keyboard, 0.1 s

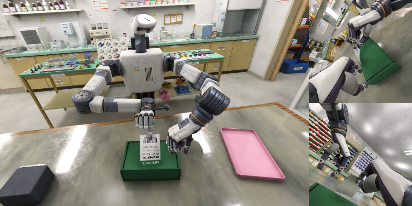R -40 403 395, 1 47 -88, 0 -88 -47, 0, tips 16 42 123, 17 51 126, 6 44 63, -10 43 56, -22 42 51. L 68 432 347, 0 98 -21, 100 0 1, 20, tips 15 -22 125, 15 -72 126, 6 -43 74, -10 -40 67, -21 -39 59. Base. Camera 569, -3 53 85, 100 5 0

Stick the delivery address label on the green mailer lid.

R> f8 w3 L> a10 f3 s1 i1
